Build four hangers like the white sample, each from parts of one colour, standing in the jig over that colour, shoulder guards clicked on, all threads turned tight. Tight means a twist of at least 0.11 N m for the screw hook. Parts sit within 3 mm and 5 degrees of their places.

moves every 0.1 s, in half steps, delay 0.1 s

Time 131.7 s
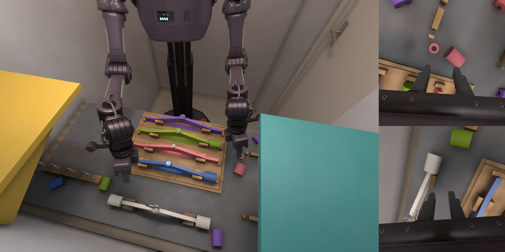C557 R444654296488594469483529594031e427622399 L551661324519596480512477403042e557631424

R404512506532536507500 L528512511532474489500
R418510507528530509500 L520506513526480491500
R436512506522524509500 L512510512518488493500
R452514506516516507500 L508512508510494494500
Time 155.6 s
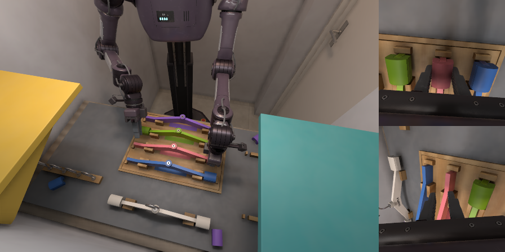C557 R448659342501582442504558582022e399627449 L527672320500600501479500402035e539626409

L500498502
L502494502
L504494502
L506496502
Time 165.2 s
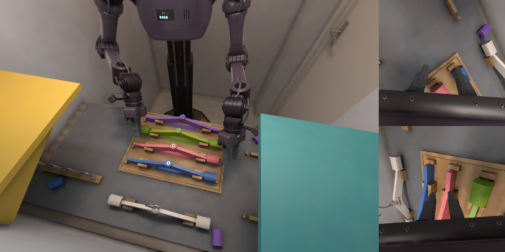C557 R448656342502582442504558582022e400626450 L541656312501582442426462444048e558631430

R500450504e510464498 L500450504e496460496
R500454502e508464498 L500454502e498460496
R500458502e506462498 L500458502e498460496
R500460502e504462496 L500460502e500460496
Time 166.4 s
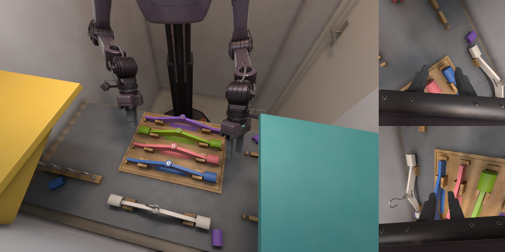C557 R448640342502582442504558582022e400609450 L541640312502582442426462444048e558614431

B495492524
B493485542
B491481554
B490480558
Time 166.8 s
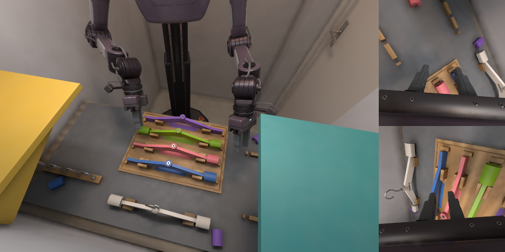C557 R456640341508582443494558582022e396609443 L553640322508582443433462436048e556614442

B491481553
B493485542
B496491526
hold
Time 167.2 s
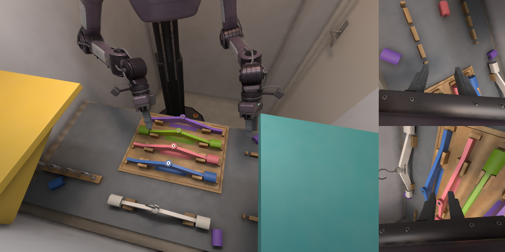C557 R464640341515582444484558580022e393609435 L562640335515582444442462428048e551614452

hold
hold
R501498504
hold
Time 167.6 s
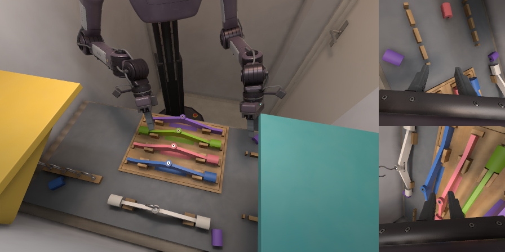C557 R466640340515582444484558580022e392609433 L563640334515582444442462428048e551614453

hold
hold
hold
hold
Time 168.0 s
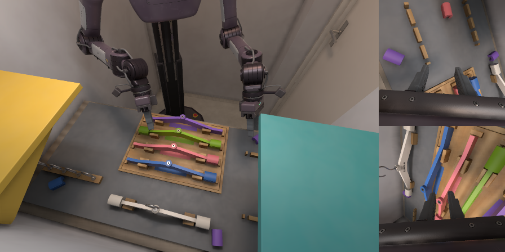C557 R465640341516582444484558580022e392609433 L563640335516582444442462428048e551614453

hold
R490504493501506496500 L508510507501496502500
R480512482503514490500 L519520514504490507500
R474520474508528481500 L526528518510478515500
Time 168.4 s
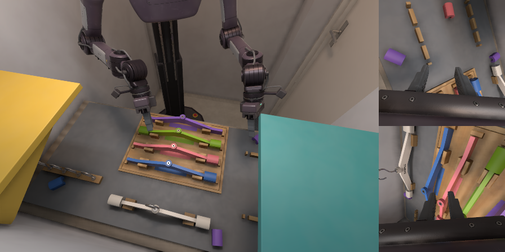C557 R463642338516582445490557581022e395610436 L565643336515583446446462425048e550614454

R472522469512544472500 L530532519516464523504
R470526466516558465500 L533536522520450531500
R471526462518566461500 L534538525523440534500
R471526462518568461500 L536538527526436531500
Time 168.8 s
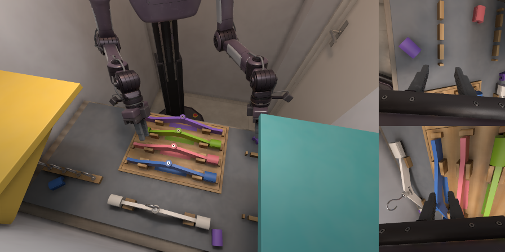C557 R457647330515584448538543582022e413615441 L573651340512593465485466407052e542614446

R471524464518568461500 L535538529527436529500
R470524466519570464500 L533536530526438524500
R468524466518570466503 L529530529528442519500
R466522465518570466500 L526528524525452514500
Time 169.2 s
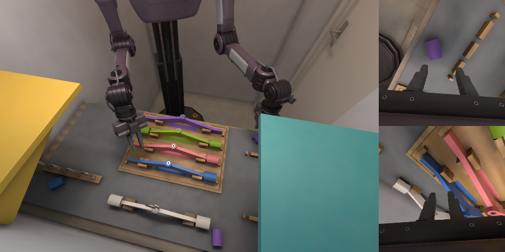C557 R451653323513587453580519557022e426616438 L579659346505599486531485406052e543612439

R466522465518570466500 L520528518518462509500
R464522467520572468500 L511526514511476505500
R463520468521572471500 L504520507506490502500
R465518471521572471500 L501512504
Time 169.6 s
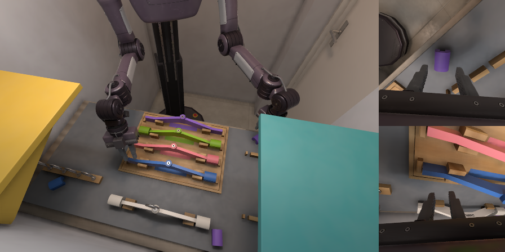C557 R443659314512591461599487499025e439615426 L583666349499600500554500416052e547608432

R464518473523572471500
R464516473524572474500
R464514473524572474500
R467514478524572474500
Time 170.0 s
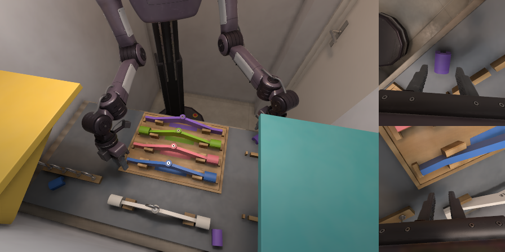C557 R436663308513595470582473449025e441612415 L583666349500600500554500416052e547608432

R469512478526572476500
R466510480528572477500
R464510479528570477500
R468510482527568479500
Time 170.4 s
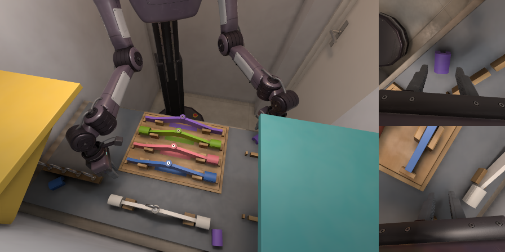C557 R429666303518597482536477410025e441606400 L583666349500600500554500416052e547608433

R467508484528564481500
R466508488525554484500
R469506493520544489500
R471504500512528493500
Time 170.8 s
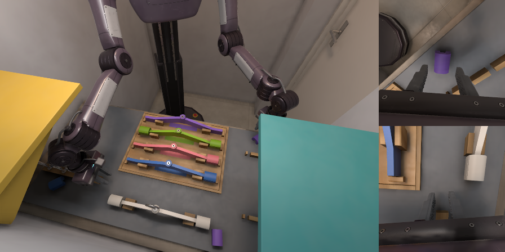C557 R421669299526596493485497401025e435596383 L583666349500600500554500416052e547608433

R474504503507514496500
R486502504502506499500
R495498503
hold
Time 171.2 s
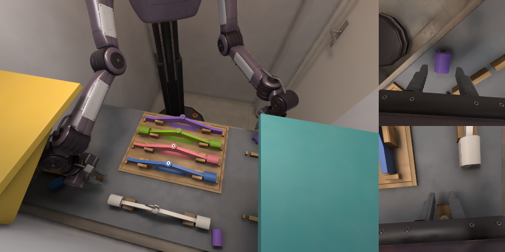C557 R417670299527596494478500402025e432594380 L583666349500600500554500416052e547608433

hold
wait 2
R501496504
R501494504
hold
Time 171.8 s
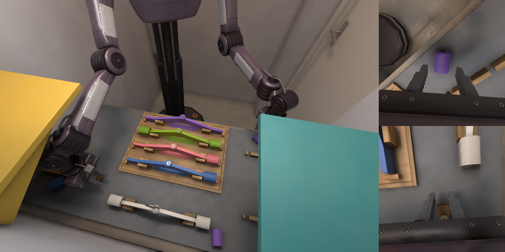C557 R417669299527596494478500402025e432594380 L583666349500600500554500416052e547608433

hold
R499498504
hold
R492500506 L501506502500498500500
R483502508 L501516502
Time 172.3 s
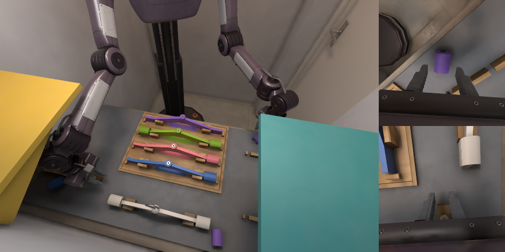C557 R417669299527596494478500402025e432594381 L583666349500600500554500416052e547608433

R472506511 L501528502
R463508512 L499538502
R461508512 L499540502
R466506511 L499536502
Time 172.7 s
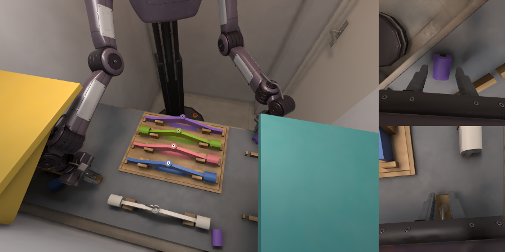C557 R410671300527596494478500402025e429594381 L583674349500600500554500416052e547608432

R474504509 L499526502
R485502508499500502475 L501516504501500498460
R494500505 L501506504501500498460
L501500502500500500460
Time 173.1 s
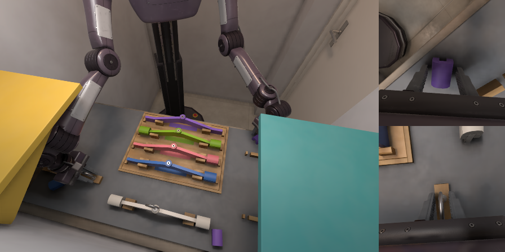C557 R405673302527596494478500402025e426595381 L583679349500600501554500416052e547608431

hold
L499498502498500499460
L499498502498500499490
L499498504500500500490
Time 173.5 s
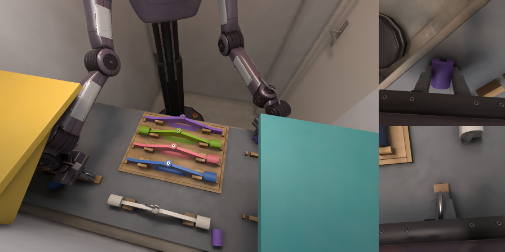C557 R405673301526596494478500402005e426594381 L583679349501600500554500416035e547608431

L501498504500500500490
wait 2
R501496504
hold
L499496502
L498482501
R501496502 L493468502500502500500
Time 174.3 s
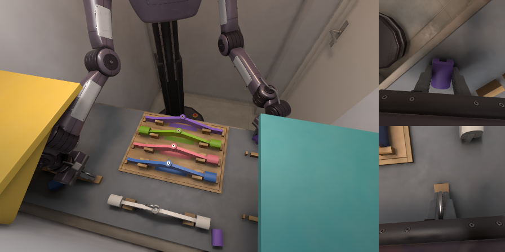C557 R405672302527596494478500402005e426595381 L583679349501600500554500416035e547608431

R501482504 L476462505500512500500
R503470505 L455464510500522500500
R507472510 L427468514502534501500
R517478520499502504500 L404470516501544502500
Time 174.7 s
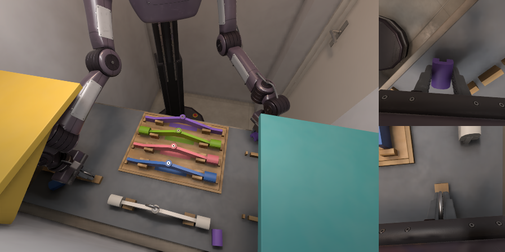C557 R405669302526596494478500402005e427596382 L576671350501600500544499410035e543611436

R534488535496504507500 L391472518499550502500
R554496549496506507500 L388474519500552500500
R575500564496506507500 L394480521502550501500
R591496572496506507500 L406488521501544502500
